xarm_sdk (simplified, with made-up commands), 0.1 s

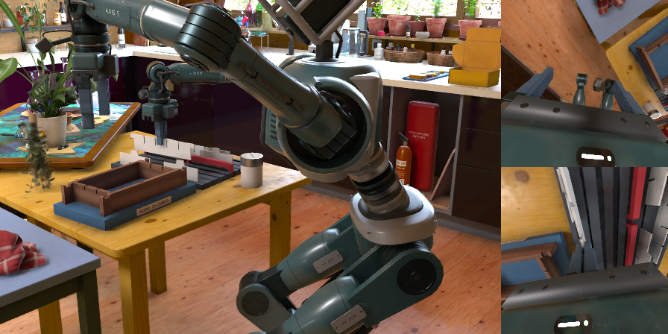R 465 -450 114, 0 -1 -100, -53 -85 1, 2. L 482 196 330, 0 0 -100, 0 -100 0, 110. Base. Camera 184 1298 564, 0 -96 -29, -100 0 0
right.set_servo_cartesian([465.1, -450.2, 113.8, 179.6, -0.1, -32.2])
right.set_gripper_position(18)
left.set_servo_cartesian([482.3, 195.6, 330.0, -180.0, 0.0, 0.0])
left.set_gripper_position(850)
base.move(0.0, 0.0, 0.0)

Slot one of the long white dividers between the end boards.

right.set_servo_cartesian([472.7, -425.9, 135.8, 179.6, -0.1, -23.2])
right.set_gripper_position(3)
left.set_servo_cartesian([482.3, 195.5, 330.1, -180.0, 0.0, 0.0])
base.move(-0.1, 0.0, 0.0)
